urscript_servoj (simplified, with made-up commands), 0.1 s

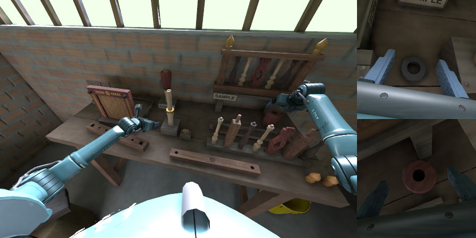R joints 57 38 -26 52 -146 66 15, 685 -493 147, 58 -20 -79, -33 -94 -1, 97. L joints 31 38 -41 91 -150 41 22, 614 213 46, 77 -24 -59, -30 -95 0, 69. Torso joints 384. Base. Camera 112 8 539, 74 7 -67, 9 -100 0
right: servoj([1.0008, 0.6546, -0.4581, 0.9146, -2.5411, 1.1524, 0.2610])
right: rq_move(29)
left: servoj([0.5328, 0.6635, -0.7183, 1.5833, -2.6267, 0.7114, 0.3863])
left: rq_move(96)
set_torso([0.384])
set_base([0.000, 0.000, 0.0000])

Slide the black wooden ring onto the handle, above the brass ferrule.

left: servoj([0.5194, 0.6381, -0.7254, 1.5293, -2.6427, 0.6641, 0.3729])
set_base([0.000, 0.000, 0.0001])
